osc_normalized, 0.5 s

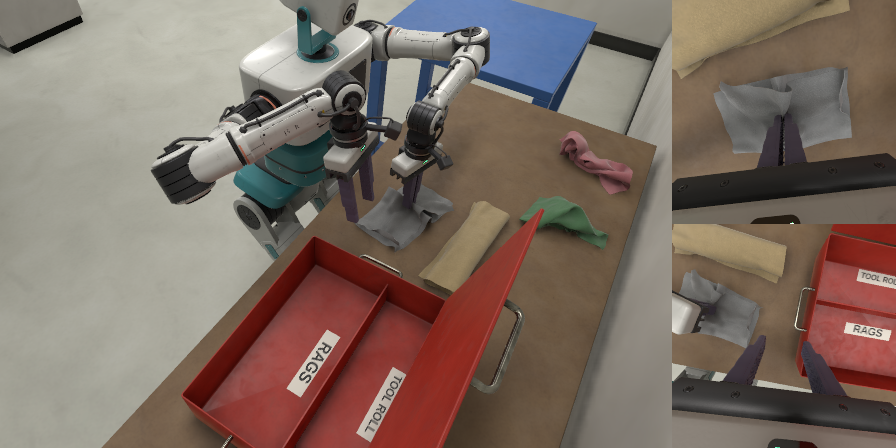R 368 -248 203, 17 2 -98, 11 -99 0, 60. L 388 -41 50, 1 0 -100, -21 -98 0, 4. Base. Camera 704 -803 904, -38 53 -76, 81 59 1

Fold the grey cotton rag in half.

[0.000, 0.000, 0.000, 0.000, 0.000, 0.000, 0.07, -0.002, 0.000, 0.041, 0.000, 0.000, 0.000, 0.92, 0.000, 0.000, 0.000]
